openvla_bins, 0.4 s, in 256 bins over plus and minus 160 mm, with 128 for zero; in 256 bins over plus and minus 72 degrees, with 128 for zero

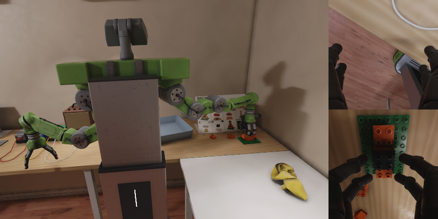R 589 166 1299, 5 94 33, 14 32 -94, 49, tips 19 -32 146, 18 33 147, -18 27 145, -18 -27 145. L -718 299 1070, 4 94 33, 82 -22 54, 126, tips 18 74 147, 18 -74 147, -18 -74 147, -18 74 147. Base. Camera 673, -4 -94 -33

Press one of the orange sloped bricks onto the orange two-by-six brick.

117 104 122 129 148 137 93 128 128 128 128 128 129 128 129 128 128 128 128 128 128 128 128 128 128 255 128 128 128 128 128 128 128 128 128 128 128 128 128 128 128
